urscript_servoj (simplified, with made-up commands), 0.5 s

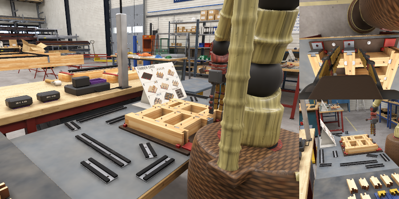R joints 36 -15 42 121 1 33 131, 307 -195 131, 0 1 -100, -22 98 0, 62. Torso joints 204. Base. Camera -278 592 436, 78 -56 -27, -58 -82 0
servoj([0.6221, -0.2705, 0.7251, 2.1099, 0.0143, 0.5747, 2.2871])
rq_move(136)
set_torso([0.204])
set_base([0.000, 0.000, 0.0000])

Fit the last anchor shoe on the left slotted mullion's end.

servoj([0.6265, -0.2641, 0.7255, 2.1038, 0.0163, 0.5760, 2.2811])
set_base([0.007, -0.030, -0.0001])
